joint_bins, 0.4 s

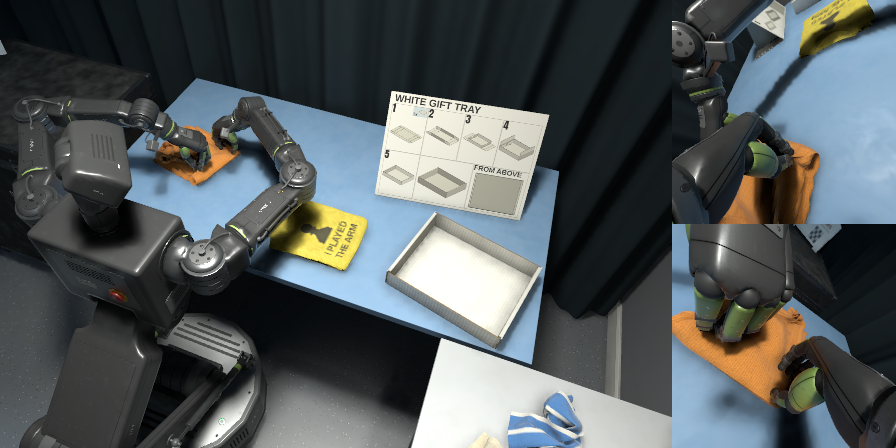R joints 90 18 -85 72 108 -60 -31, 543 37 823, 1 4 -100, 18 98 4, 28, tips 15 25 124, 21 69 125, 4 69 125, -13 70 122, -27 72 110. L joints 100 45 -90 119 -91 57 -162, 418 60 848, 0 0 -100, -52 85 1, 0, tips 14 -39 125, 21 -50 126, 4 -50 125, -13 -47 122, -27 -49 110. Torso joints 228. Base. Camera -430 -689 1892, 59 22 -78, 36 -93 1

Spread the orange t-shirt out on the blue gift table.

127 128 128 127 128 128 127 92 128 126 128 128 130 129 127 129 128 128 128 128 128 128 128 128 128 128 128 128 128 128 0 128 128 128 128 128 128 128 128 128 128 128 128 128 128 128 128 128 128 128
